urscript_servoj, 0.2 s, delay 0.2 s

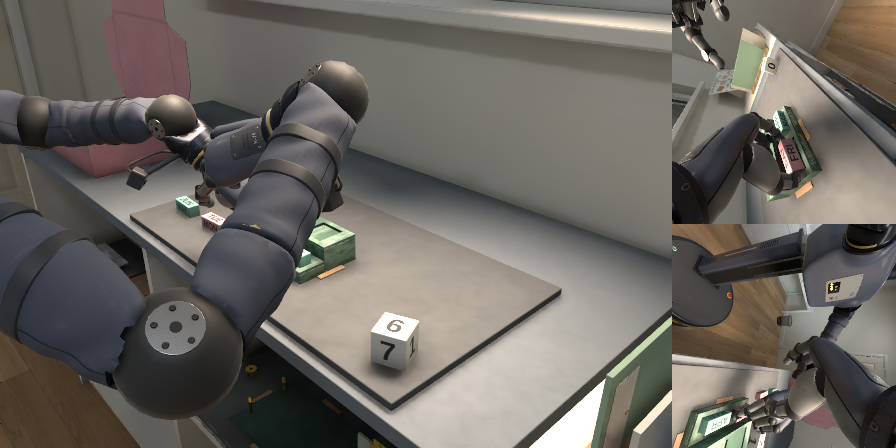R joints 47 55 -30 101 123 -96 -121, 452 -213 174, 33 59 -74, -87 50 1, 41, tips 15 8 124, 15 85 125, 6 44 74, -10 40 66, -21 39 60. L joints 63 14 -73 92 53 -53 -26, 554 -110 54, 47 -4 -88, 1 100 -4, 33, tips 16 -14 124, 15 -78 125, 6 -45 63, -10 -43 56, -22 -41 51. Torso joints 629. Camera 79 -845 487, 58 68 -44, 75 -66 -2
servoj([0.8147, 0.9642, -0.5317, 1.7612, 2.1428, -1.6790, -2.1078]) # right
rq_move(147) # right
set_thumb([0.015, 0.008, 0.124]) # right
set_index([0.015, 0.085, 0.125]) # right
set_middle([0.006, 0.044, 0.074]) # right
set_ring([-0.010, 0.040, 0.066]) # right
set_little([-0.021, 0.039, 0.060]) # right
servoj([1.0946, 0.2487, -1.2721, 1.5979, 0.9309, -0.9312, -0.4503]) # left
rq_move(167) # left
set_thumb([0.016, -0.014, 0.124]) # left
set_index([0.015, -0.078, 0.125]) # left
set_middle([0.006, -0.045, 0.063]) # left
set_ring([-0.010, -0.043, 0.056]) # left
set_little([-0.022, -0.041, 0.051]) # left
set_torso([0.629])

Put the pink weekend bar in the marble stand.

servoj([0.8155, 0.9632, -0.5323, 1.7595, 2.1423, -1.6798, -2.1079]) # right
rq_move(146) # right
set_middle([0.006, 0.043, 0.073]) # right
servoj([1.0736, 0.2450, -1.3127, 1.6575, 0.7482, -0.9406, -0.3871]) # left
rq_move(206) # left
set_thumb([0.015, -0.036, 0.120]) # left
set_index([0.017, -0.055, 0.120]) # left
set_ring([-0.010, -0.044, 0.056]) # left
set_little([-0.021, -0.041, 0.051]) # left
